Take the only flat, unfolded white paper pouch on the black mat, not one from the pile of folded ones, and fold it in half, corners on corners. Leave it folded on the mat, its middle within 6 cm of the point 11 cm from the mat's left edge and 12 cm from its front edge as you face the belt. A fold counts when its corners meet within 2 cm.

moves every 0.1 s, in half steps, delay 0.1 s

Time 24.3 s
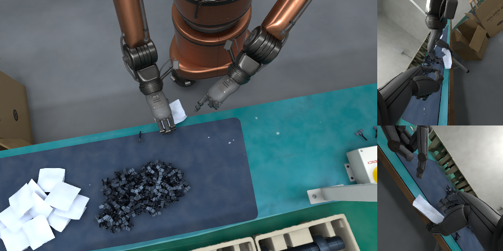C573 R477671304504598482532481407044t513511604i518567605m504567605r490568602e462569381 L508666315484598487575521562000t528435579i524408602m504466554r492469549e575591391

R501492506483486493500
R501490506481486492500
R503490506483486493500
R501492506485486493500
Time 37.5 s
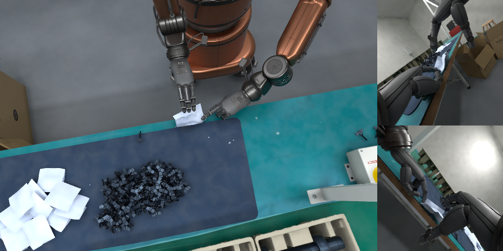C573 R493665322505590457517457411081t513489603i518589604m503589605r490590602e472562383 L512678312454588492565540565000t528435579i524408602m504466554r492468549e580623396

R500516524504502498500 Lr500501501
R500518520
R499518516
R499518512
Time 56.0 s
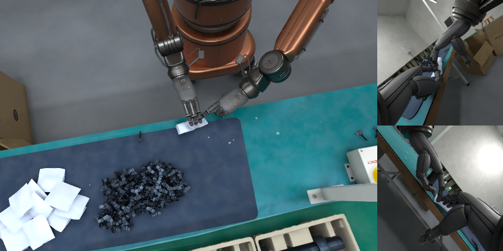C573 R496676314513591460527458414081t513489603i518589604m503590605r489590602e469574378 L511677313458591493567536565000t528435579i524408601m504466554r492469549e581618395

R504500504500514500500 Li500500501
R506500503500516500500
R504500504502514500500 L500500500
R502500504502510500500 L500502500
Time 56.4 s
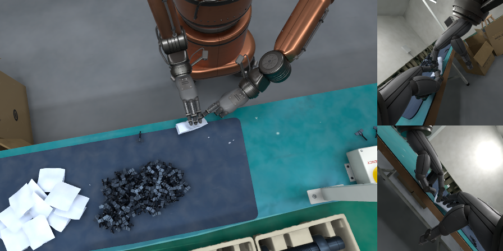C573 R496676315509591458520457412081t513489603i518589604m503590605r489590602e473573378 L511677313458591493567536565000t528435579i524408602m504466554r492469549e581618395

R500498502
R498494500502496496500
R494490501501492492500
R490490505
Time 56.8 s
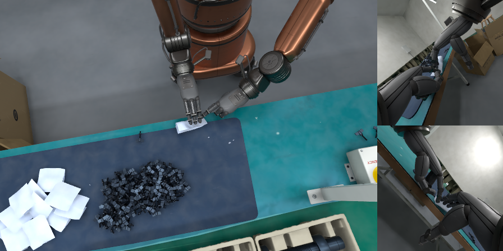C573 R496676315511591460518458411081t513489603i518589604m503589605r489590602e471573379 L511677313458591493567536565000t528435579i524408602m504466554r492469549e581618395

R491492511m500501500
R495498512
R495508510
R497512506
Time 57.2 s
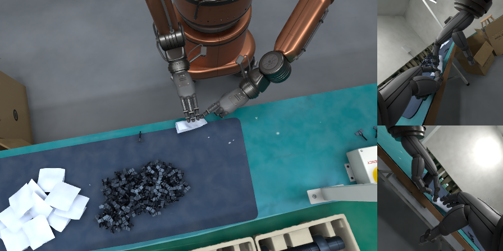C573 R495675317513591460518458411081t513489603i518589604m503590605r489590602e469572379 L511677313458591493567536565000t528435579i524408602m504466554r492469549e581618395

R498512504
R500512504m500499500
R500510504m500498500
R500506502 Li499501500
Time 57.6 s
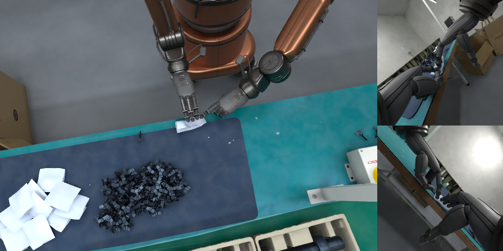C573 R494677318513591459518458411081t513489603i518589604m503591605r489591602e469574378 L511677313458591493567536565000t528435579i524407602m504466554r492469549e581618395

hold
Rr500498501
Rm500498500
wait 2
Rr500498501
Rm500499501
R500502500r500497501 Li500499500
R500506500i500499500
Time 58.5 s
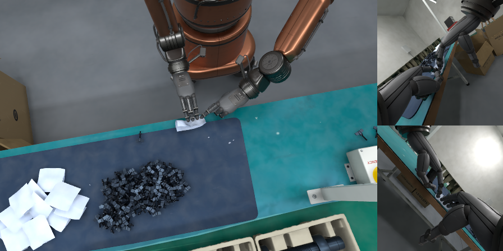C573 R494678318513590459518458411081t513489603i518589604m503590605r489591602e469574378 L511677313458591493567536565000t528435579i524408602m504466554r492469549e581618395

R500510500i500497500
R500510500i500496501
R500510500i499495501
R500512500504500500500i499494502m500498501r500498500
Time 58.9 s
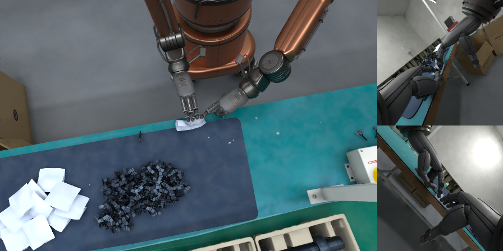C573 R494678318513590458518456412081t513489603i518587604m503590605r489590602e469575378 L511677313459591493567536565000t528435579i524407602m504466554r492469549e581618395

Ri499493502
Ri500492502m501497501
Ri500490502
Ri500489503
Ri500488503
Rr500501500
hold
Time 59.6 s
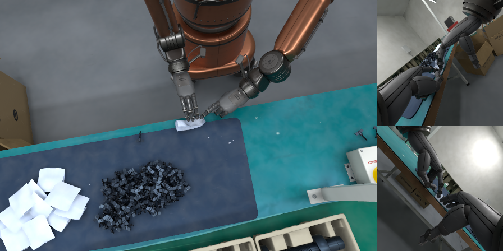C573 R494678318513590458518456412081t513489603i518586605m503590605r490589603e469575378 L511677313459591493567536565000t528435579i524407602m504466554r492469549e581618395

Rr500502500
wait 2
Rr500502499
hold
Ri499489502r500503499
hold
Rr499500500
Rr500499500 L500502500
L500504500
L500506498
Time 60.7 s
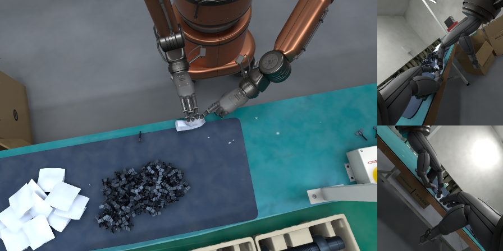C573 R495678318513590458518456412081t513489603i517586605m503589605r489590602e469575378 L511677314459591493567536565000t528435579i524407602m504466554r492469549e581618395

L500506498i500501500
L498508500i500501500
Ri500489502
hold
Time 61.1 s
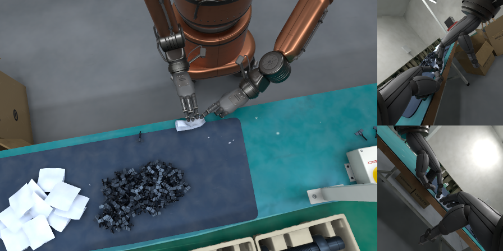C573 R495678318513590458518456412081t513489603i517586605m503589605r490590602e469575378 L511678313458590492566536565000t528435579i525406601m504466554r492469549e581619395

Rm501499500 Li499502501
hold
Li499503501
hold
R500500500502500500500
R500498502506500501500 L500508500i499503502
R500496504510498501500
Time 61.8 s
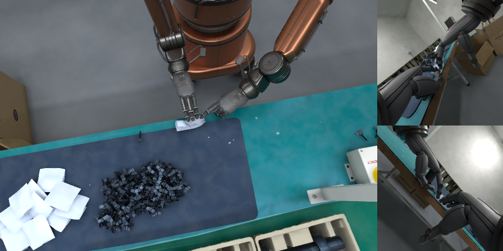C573 R495677318513590458518456412081t513489603i517583606m504589605r490590602e469574378 L511678313458590492566537565000t528435579i525407601m504466554r492469549e581619395

R496486502510498501500m500501500 Li499504502
R490476497m499501500 Li498504502
R479472490i500498501 Li498504502
R471476488i500510499 Li498504502
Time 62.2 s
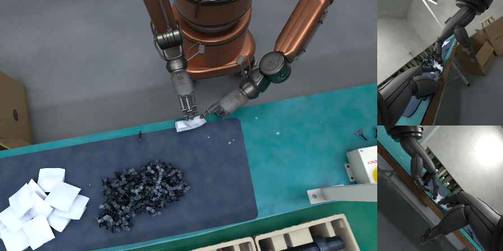C573 R492673317513592462518460410081t513489603i517575607m503589605r490590602e467569380 L511678313457590492566537565000t528435579i525407602m504466554r492469549e581619395

R469488487i500513497 Li498505501
R473496488 Li498504501
R485500493i500506498 Li498505501
L498506500
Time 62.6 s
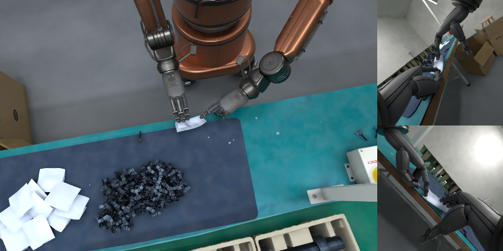C573 R487672315513592462518460410081t513489603i517588604m503589605r490590602e463569381 L511678313457590492566537565000t528435579i525407602m504466554r492469549e581619395

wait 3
Li498505502
R500502498
hold
Li497505502
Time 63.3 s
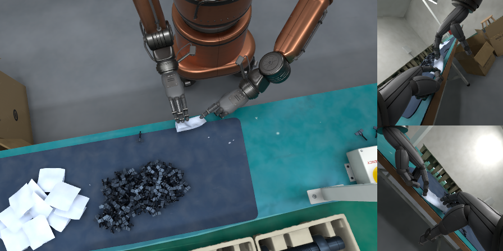C573 R487672315513592462519460410081t513489603i517589604m503589605r490590602e463569381 L511678313458590492566537565000t528435579i525407602m504466554r492469549e581619395

hold
hold
R500508500498502498500
R500516500496502496500 L500508500
R498518500
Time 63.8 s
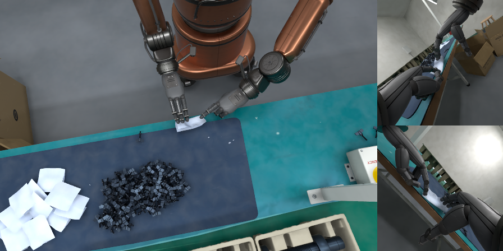C573 R487674315514591461517459411081t513489603i517589604m503590605r490590602e463571380 L511677313457590492566537565000t528435579i524408602m504466554r492469549e581619395

R498516500498500500500
R498516502
R498514502 L500506500
R500510502 Li498505502
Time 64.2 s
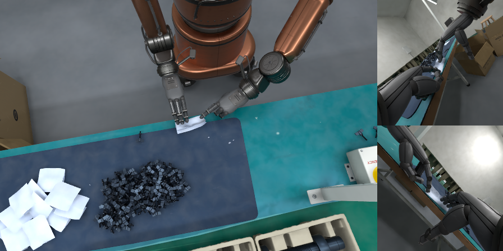C573 R487676315514590459517457411081t513489603i517589604m503592605r490591602e463574379 L511677313457590492566537565000t528435579i524407602m504466554r492469549e581619395

Rm501497501r500499501
hold
Rm501496501
R500504500m501495501r500498501
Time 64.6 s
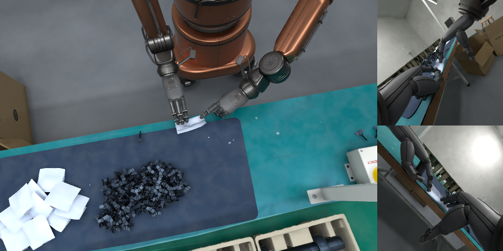C573 R487676315514590459517457411081t513489603i517589604m503592605r490591602e463574379 L511677313458590492566537565000t528435579i524408602m504466554r492469549e581619395

Rm501495501
R500510502m501495501
R500516502m501495501
R500520502m501494501r500498500
R500520502
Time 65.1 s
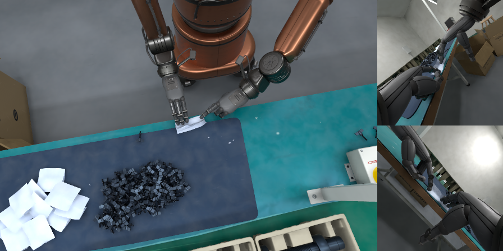C573 R487678315514590459517457411081t513489603i517590604m504592605r490591602e463576378 L511677313458590492566537565000t528435579i524408602m504466554r492469549e581619395

R500518502m500493501
R500520502m500492502
Ri500499501m500491502r499498500 L500508500
Ri500498501m500490503
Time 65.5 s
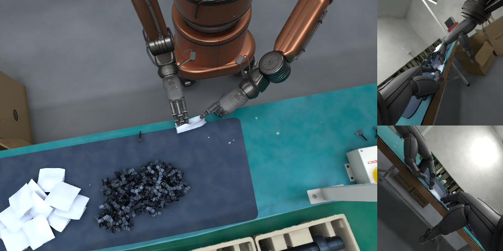C573 R487679315514589457517455412081t513489603i518591603m504593604r490590602e463577378 L511677313458590492566537565000t528435579i524407602m504466554r492469549e580619395

Rm500489503
Ri500497501m499488503
Rm499487503 Li499506501
hold
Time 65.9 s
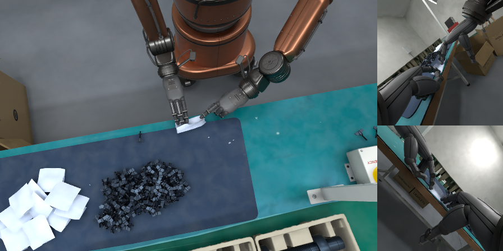C573 R487679315514589457517455413081t513489603i517590604m504593604r489589602e463577378 L511677314458590492566537565000t528435579i524407602m504466554r492469549e581619395

Rm499486503r500499501
Ri501497501r500500501
Rm499486503 L500508500i499506503
Rm499485503
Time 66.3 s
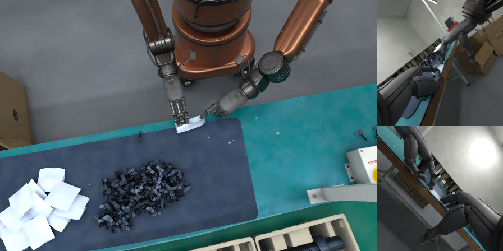C573 R487679315514589456517454413081t513489603i518590604m504592605r489589603e463577378 L511678313458590492566537565000t528435579i524407601m504466554r492469549e580619395

R500508502r501501500
R500494502m499484502 Li499507502
R500482500r501501499 L500508500i499507502
R500474498i500501500
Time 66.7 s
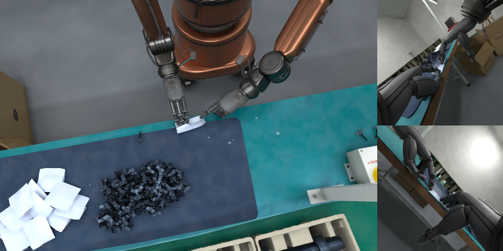C573 R487677315514590458517456412081t513489603i518587605m503585606r490590603e463574379 L511678313457590492566537565000t528435579i525408602m504466554r492469549e581619395

R499472494m500495500
R501474490m501508499
R501482490i499501500m501512499
hold
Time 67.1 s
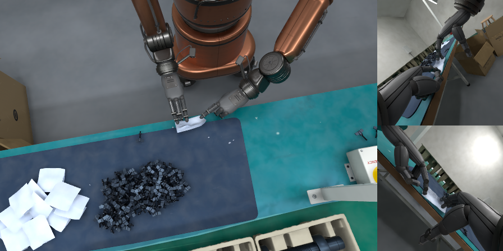C573 R487672314514591460517458411081t513489603i518589604m503581606r490590602e463570380 L511678313457590492566537565000t528435579i525408602m504466554r492469549e581619395

Rm500506499
hold
Li498507503
hold
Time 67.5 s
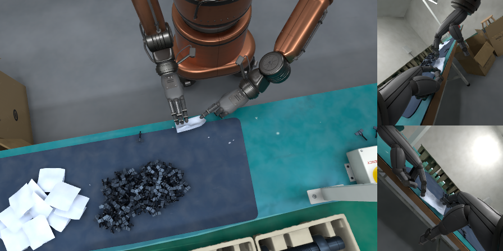C573 R487671314514591460517458411081t513489603i517588605m503589605r490590602e463570380 L511678313457590492566537565000t528435579i525408602m504466554r492469549e581619395

hold
hold
L498506500i497507502
hold
